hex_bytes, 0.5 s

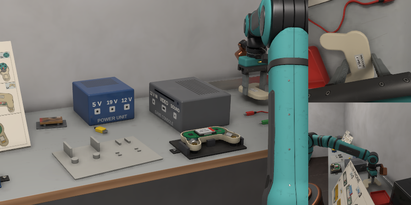R 347 502 1635, 0 100 0, -91 0 -40, 57. Camera 542, 0 32 95, 100 -1 0

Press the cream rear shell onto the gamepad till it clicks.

81A8BB7487F98088C7866
